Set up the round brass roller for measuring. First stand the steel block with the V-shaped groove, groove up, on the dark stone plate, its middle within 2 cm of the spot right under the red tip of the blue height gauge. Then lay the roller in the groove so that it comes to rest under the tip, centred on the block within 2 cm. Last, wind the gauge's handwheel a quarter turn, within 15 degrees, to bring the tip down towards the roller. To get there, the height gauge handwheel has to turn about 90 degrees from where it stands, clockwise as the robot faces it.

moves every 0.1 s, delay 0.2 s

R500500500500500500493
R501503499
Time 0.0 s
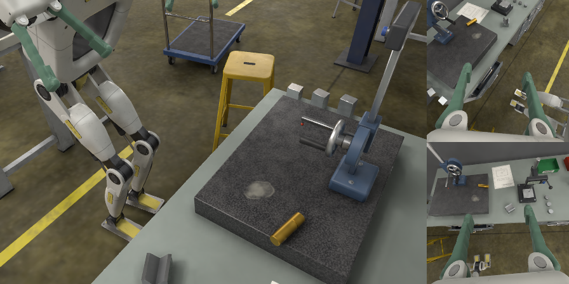C543 R438593397560573467454498411124e320551415 L482613514501573432401511510124e527576617

R502508497500499500490
R503517493500498499500
R504526489500497499500
R506535485500496499500
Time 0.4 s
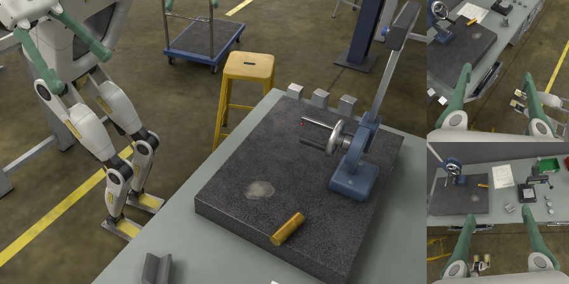C543 R438596397560573467455498411114e321552414 L482613514501573432401511510124e527576617

R508542483500495498495
R508541484500495498500
R506534487499496499500e503541486
R505528489499497499500e495516499
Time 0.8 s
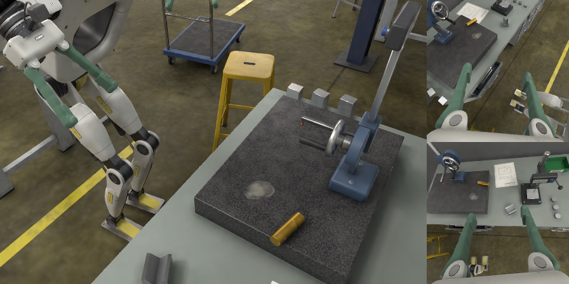C543 R442614390564572473462499408109e322576401 L482613514501573432401511510124e527576617

R504528490499497499500e490496508
R506535488500496499500e488488510
R507543484500495499496e493493506
R508546480500495498500
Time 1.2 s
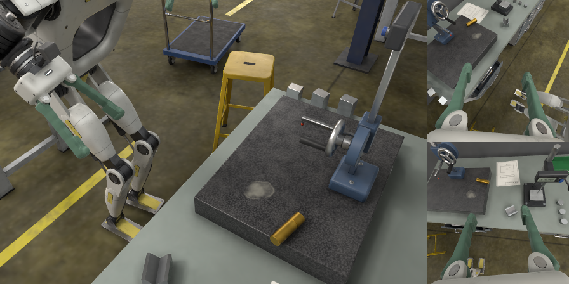C543 R444625385566571475466499406109e320579402 L482613514501573432401511510124e527576617

R508548480500494498500
R508548481499494498500
R508547482499494498500
R508547483500495498500
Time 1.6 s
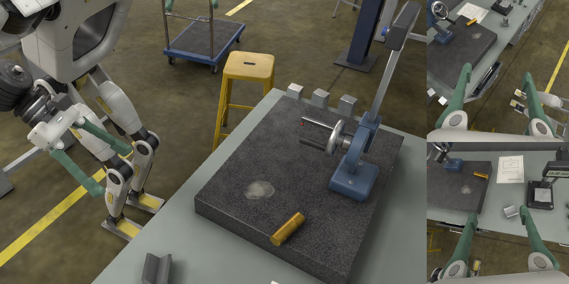C543 R448645377570569481474500403105e319580402 L482613514501573432401511510124e527576617

R508548482500495498500
R509549481500494498500
R509548481500494498500
R508547482499495498500
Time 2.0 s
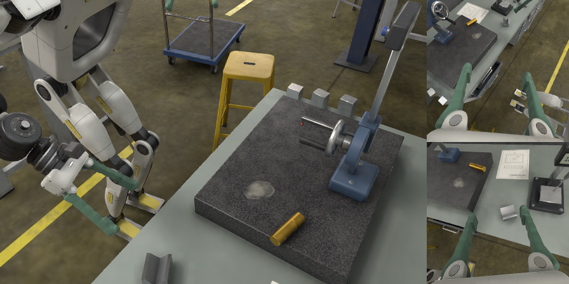C543 R452668368573567488484500401105e326590397 L482613514501573432401511510124e527576617

R508546482499495498500
R507541484500496498500
R506534487500496499500
R504523491499497499500
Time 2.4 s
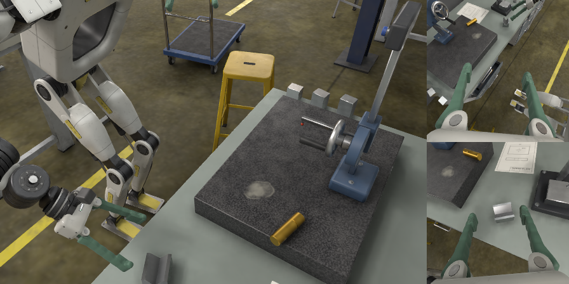C543 R455688361576565494492500400105e333604393 L482613514501573432401511510124e527576617

R503514495
R501506498
hold
hold
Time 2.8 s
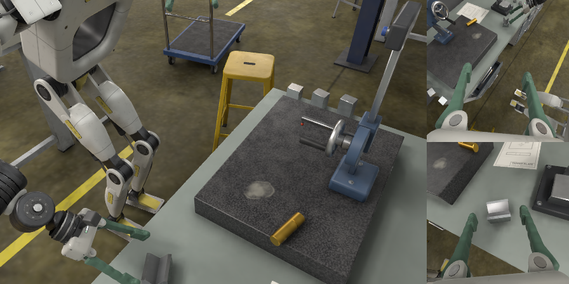C543 R457695358577564496495500400105e336610393 L482613514501573432401511510124e527576617

R503505500
R507510500
R513518499
R516523498
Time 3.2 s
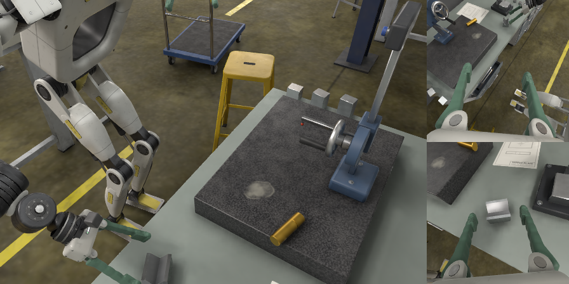C543 R458697358576564496495500400105e338612392 L482613514501573432401511510124e527576617

R516525499
R513521499
R508514500
R503508500500500500460
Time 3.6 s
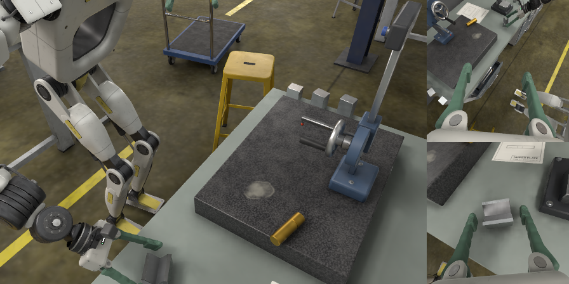C543 R465707358577564496495500400105e344622392 L482613514501573432401511510124e527576617

R501504500500500500460
R500502500500500500460
R500501500500500500460
R500500500500500500460
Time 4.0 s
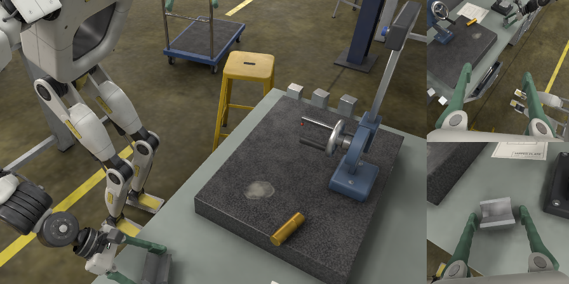C543 R465709358577564496495500400096e346624392 L482613514501573432401511510124e527576617

R500500500500500500460
R500500500500500500490
R500500500500500500490
R500500500500500500490
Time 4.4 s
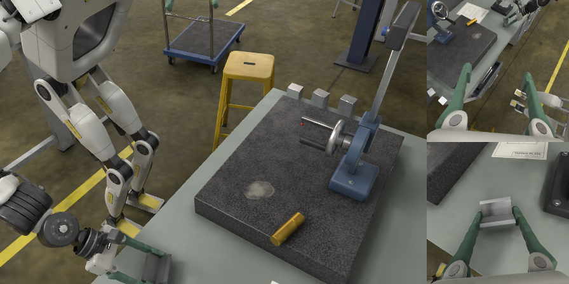C543 R465709358577564496495500400069e346624393 L482613514501573432401511510124e527576617

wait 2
R500497500
R501493501
R506485504500501500500
R513477509
R522469516500501499500
R526467523500501499500e508493496
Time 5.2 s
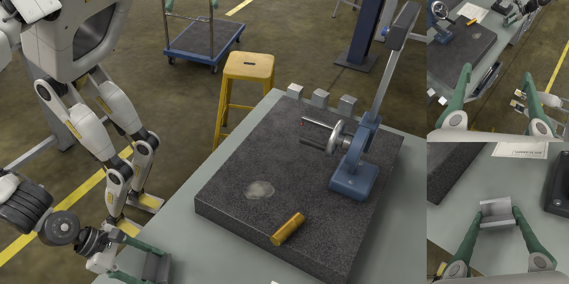C543 R466708359576565496494500400069e346623392 L482613514501573432401511510124e527576617

R533467528500502499500
R536472530500502499500
R538477533500501499500
R538479533500501499500
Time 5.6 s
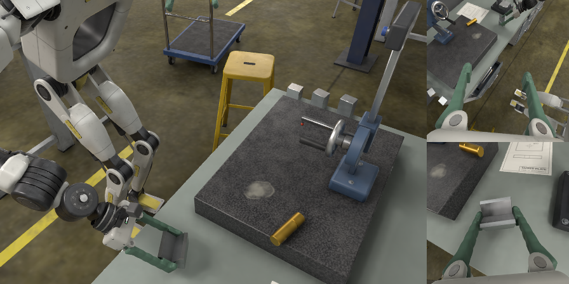C543 R479695369575565494491500400069e351622391 L482613514501573432401511510124e527576617

R538481534500502499500
R539483535500502499500
R539485536500502499500
R539488536
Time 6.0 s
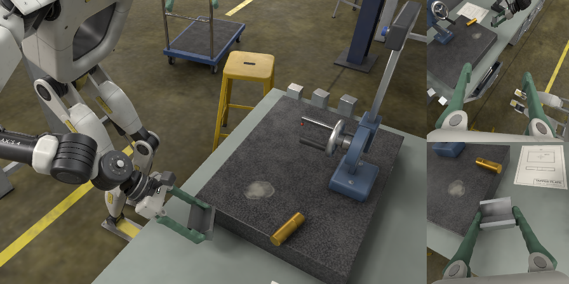C543 R496688383575565491489500401069e364629391 L482613514501573432401511510124e527576617

R538490536500501499500
R538492536500502499500
R538493536500502499500e543510511
R538495537500502499500e544509513
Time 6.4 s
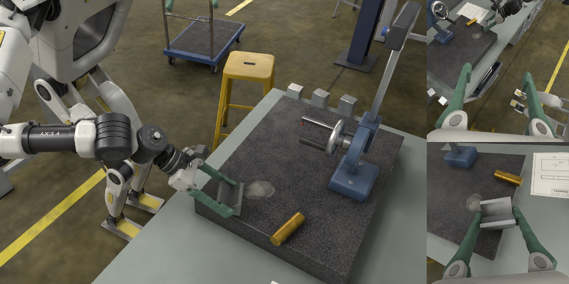C543 R513685398575565489486500401069e382635395 L482613514501573432401511510124e527576617

R538496537500502499500e544509516
R538498537e544509519
R538499537500501499500e543507522
R537500537500502499500
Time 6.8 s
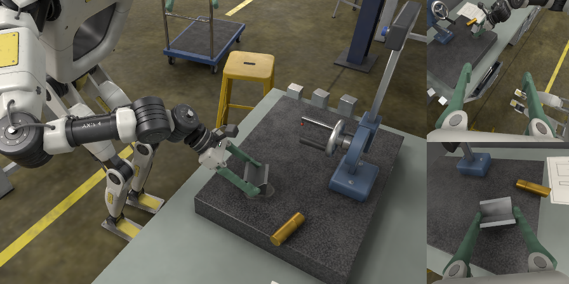C543 R528685412575565487483500401069e397638399 L482613514501573432401511510124e527576617

R537501537500502499500
R536502536
R532502533500501499500
R526500527500502499500
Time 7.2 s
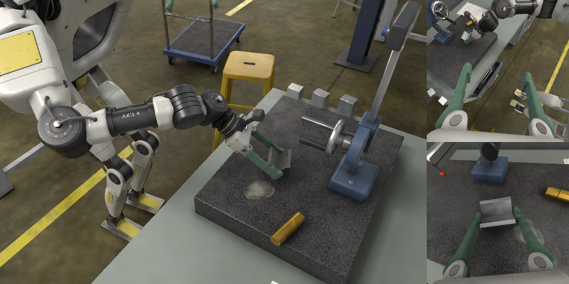C543 R545686427575565485480500402069e415641410 L482613514501573432401511510124e527576617

R517500519
R510498512
R504497505
hold
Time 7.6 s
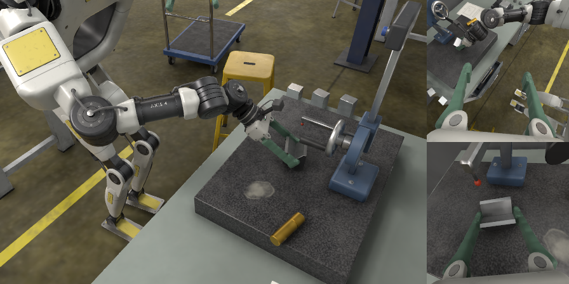C543 R558688439575565483478500402069e429642421 L482613514501573432401511510124e527576617

R498497500
hold
hold
hold
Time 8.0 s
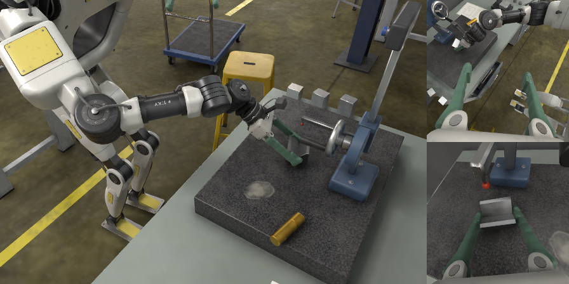C543 R559688440575564484478500402069e429642421 L482613514501573432401511510124e527576617

R498496501
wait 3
R498499501
R498503501
R498506501
R498505501
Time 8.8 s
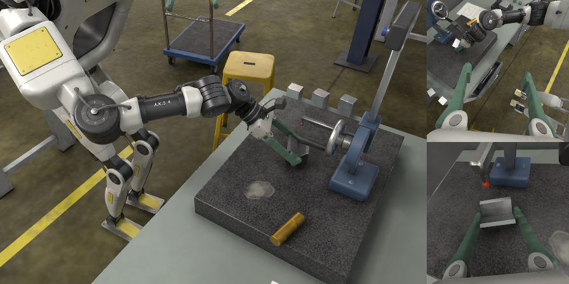C543 R559689440575564484478500402069e429642421 L482613514501573432401511510124e527576617

R498502501
R499500501
hold
hold
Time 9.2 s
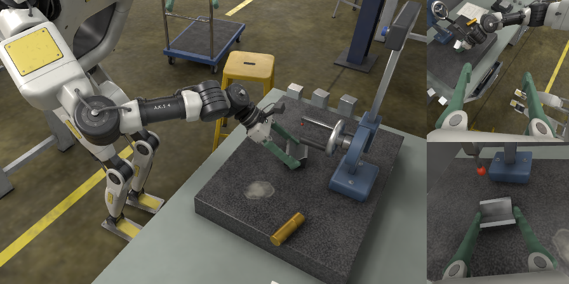C543 R559692440575564484478500402069e428643422 L482613514501573432401511510124e527576617

hold
R499501501500500500528
hold
hold
hold
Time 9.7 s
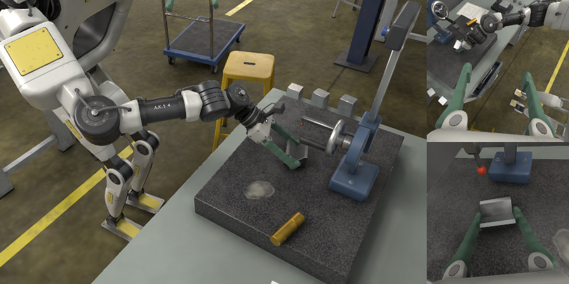C543 R559692440575564483478500402070e428643422 L482613514501573432401511510124e527576617

hold
R500501499
R499499500
R498496500
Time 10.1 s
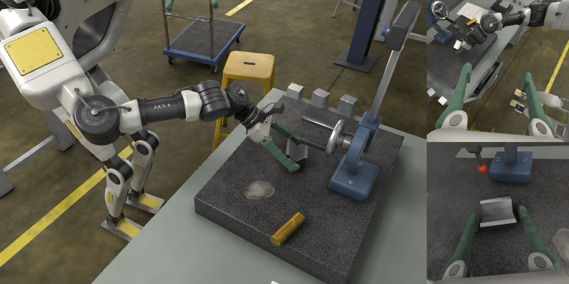C543 R558692441575564483478500402097e428643422 L482613514501573432401511510124e527576617

R496492501
R492488501
R487484503
R481480504
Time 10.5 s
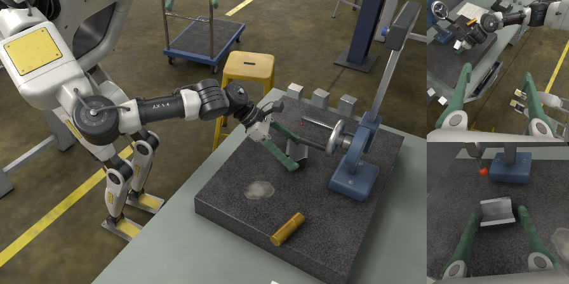C543 R557690441575564483478500402097e427643420 L482613514501573432401511510124e527576617

R477480505
R478483505
R482488504
R487492503
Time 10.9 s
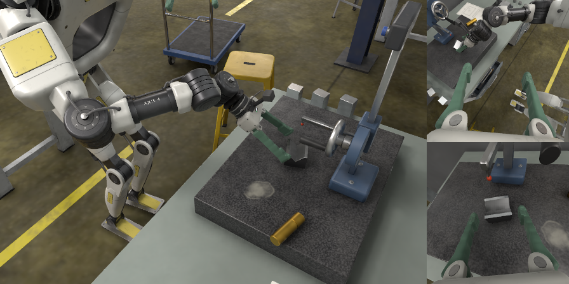C543 R550682442575564483478500402097e424643417 L482613514501573432401511510124e527576617

R493496501
R497499501
hold
hold
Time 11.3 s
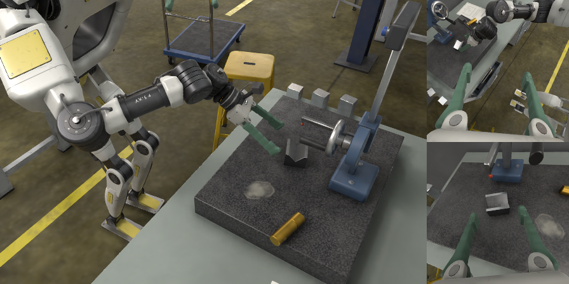C543 R544678444575564483478500402097e421643415 L482613514501573432401511510124e527576617

hold
hold
hold
R501500500
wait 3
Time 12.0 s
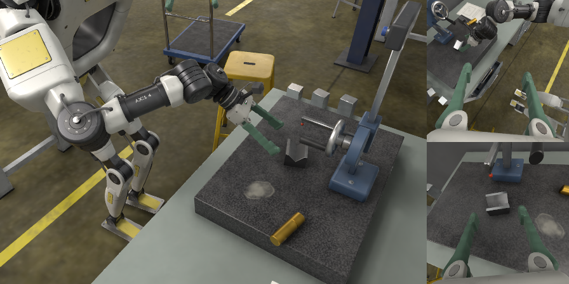C543 R544678444575564483478500402097e421643416 L482613514501573432401511510124e527576617

R499499494500502500507
R498498487500504500514
R497496475499507499500
R496495464499510498515
R494495454499513497500
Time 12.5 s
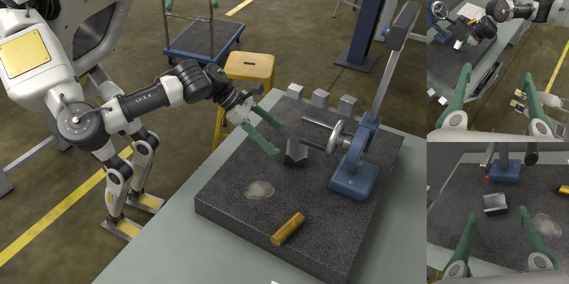C543 R544678441574564481476500403104e421643415 L482613514501573432401511510124e527576617

R493496446498515497506
R493498443498516497500
R493499442498516497500
R493502443498516497500
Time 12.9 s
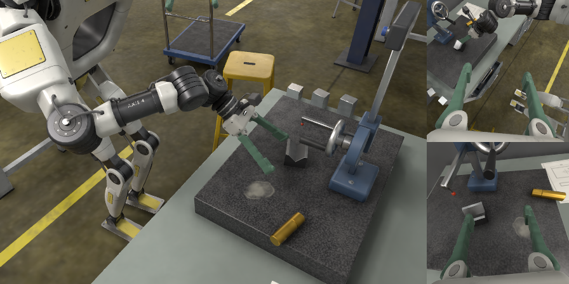C543 R541676422572561467458500409124e417641411 L482613514501573432401511510124e527576617

R493503444498516497500
R494505451498515498500
R495504459498512498500
R497503472498508498500
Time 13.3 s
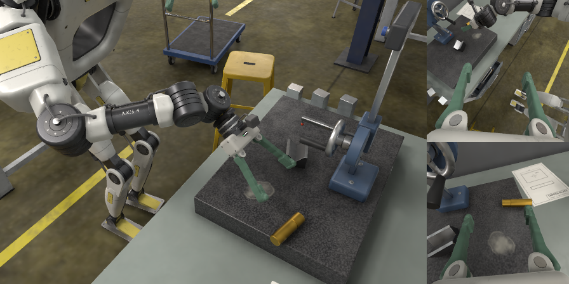C543 R538677395563557447436500423124e414638407 L482613514501573432401511510124e527576617

R498501482499505499500
R499501493499503499500
hold
R500500501500500500500
